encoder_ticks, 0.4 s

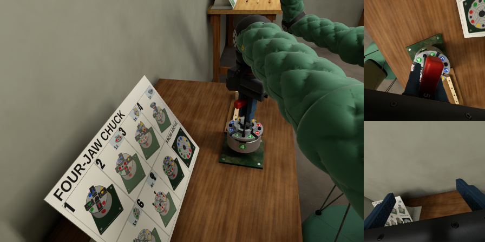R joints 56 76 3 131 -102 82 57, 551 -456 1308, 94 16 -29, 4 -93 -37, 110. L joints 116 31 -96 120 112 -86 -54, 579 -8 1002, 0 0 -100, 64 -77 0, 15. Torso joints 480. Camera 711 543 1416, 6 -79 -61, -100 -2 -8
2681,2914,2086,3534,885,2983,2702,110,3364,2404,957,3409,3328,1072,1437,15,480

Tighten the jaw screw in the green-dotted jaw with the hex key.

2688,2914,2080,3533,886,2984,2702,110,3438,2392,877,3405,3367,1134,2009,0,479
